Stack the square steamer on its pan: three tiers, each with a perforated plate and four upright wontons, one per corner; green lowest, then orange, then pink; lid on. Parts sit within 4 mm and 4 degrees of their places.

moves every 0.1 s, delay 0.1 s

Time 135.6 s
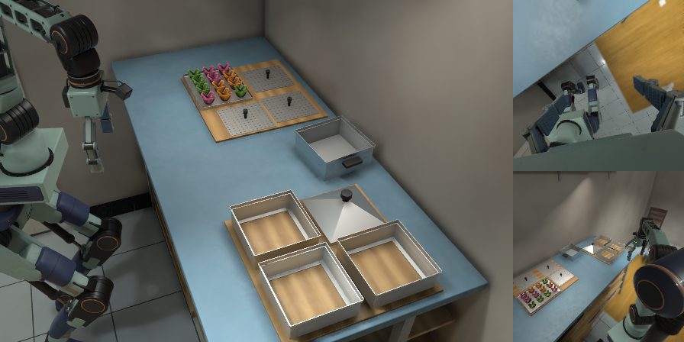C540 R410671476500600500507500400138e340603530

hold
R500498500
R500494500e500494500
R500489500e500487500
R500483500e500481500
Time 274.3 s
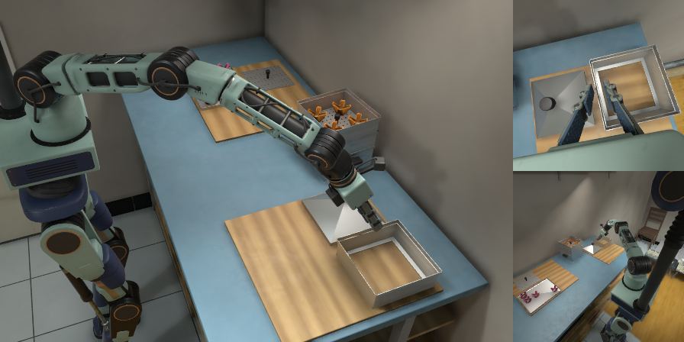C540 R567713461549586511537490407025e455626486

hold
hold
R499505501
R499512502499500500500
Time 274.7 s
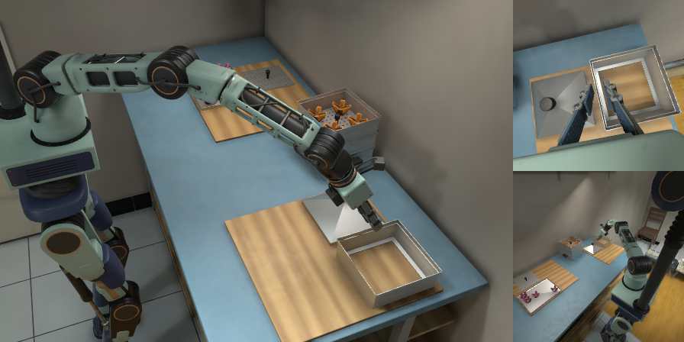C540 R567713462550586510536490407025e455625486

R500519501
R500522501
R500521500
R500516500
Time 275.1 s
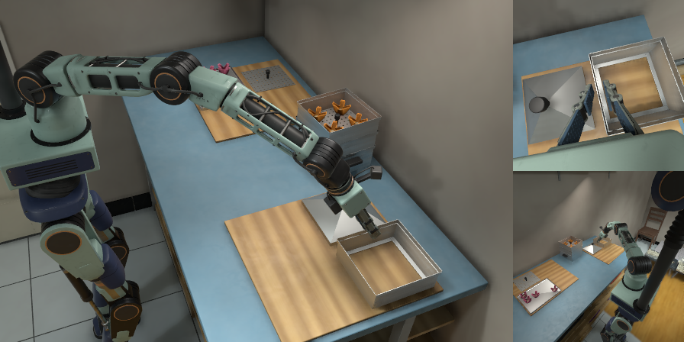C540 R567722462549586510537490408025e456629486

R501510499
R500506499
hold
R500500500
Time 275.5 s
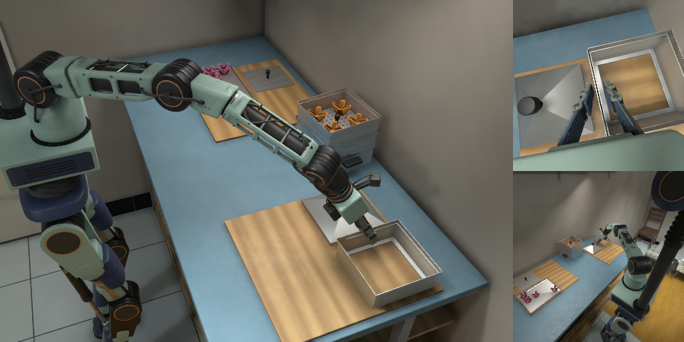C540 R567726462550586510537489408025e456633485

R500500500500501500476
hold
hold
hold
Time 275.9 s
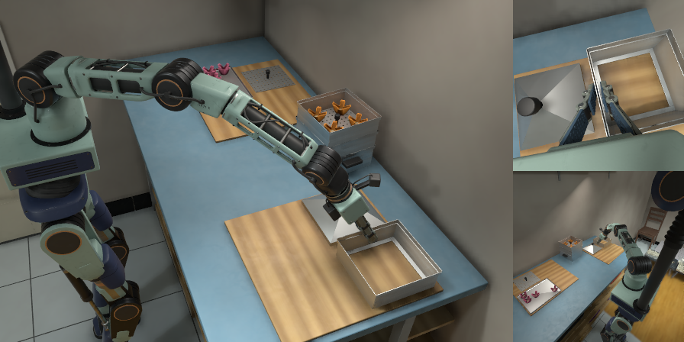C540 R567726462550586509536489407006e456632486

hold
hold
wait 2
R500492500
R500482501
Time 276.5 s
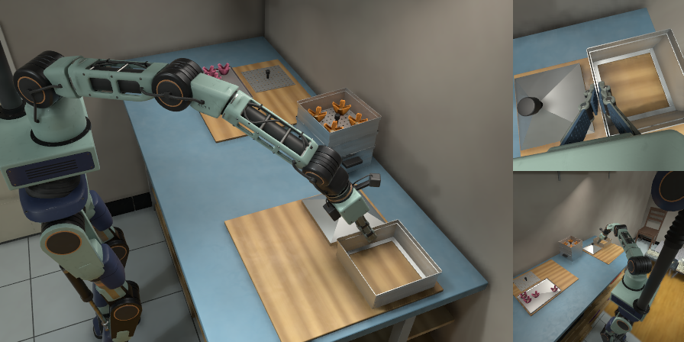C540 R567726462550586510536490407005e456633486

R499467504
R497457511499499499500
R496455523
R494460534499499500500
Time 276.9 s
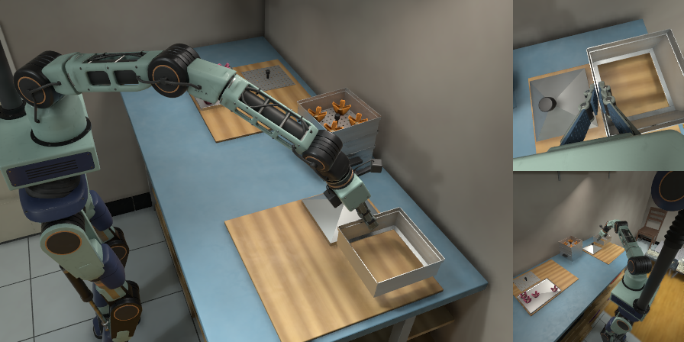C540 R566714464550586510536490407005e454622487

R492463540
R492463543499498500500e491464529
R492467544
R491470547500498500500
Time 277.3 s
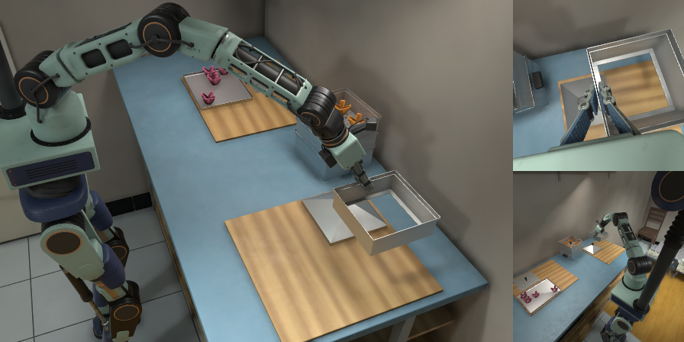C540 R564697480550586510537489408005e450605498

R490473547
R491472548
R491473547499498501500
R491474548
